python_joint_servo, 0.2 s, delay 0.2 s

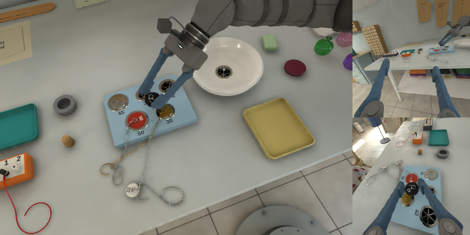R joints 41 47 -38 94 -114 65 -49, 648 -205 81, 46 64 -62, 81 -59 0, 40. L joints -27 53 17 120 135 -30 94, 489 322 147, 77 -64 -7, -61 -70 -35, 124. Camera 472 110 572, 18 -47 -86, -96 -28 -4
right.servo_j([0.715, 0.825, -0.669, 1.634, -1.985, 1.127, -0.850])
right.gripper.move(0.040)
left.servo_j([-0.475, 0.923, 0.290, 2.094, 2.358, -0.531, 1.637])
left.gripper.move(0.124)

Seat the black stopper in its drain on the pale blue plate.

right.servo_j([0.680, 0.910, -0.621, 1.488, -1.780, 1.170, -1.148])
right.gripper.move(0.031)
left.servo_j([-0.475, 0.923, 0.291, 2.094, 2.358, -0.532, 1.637])
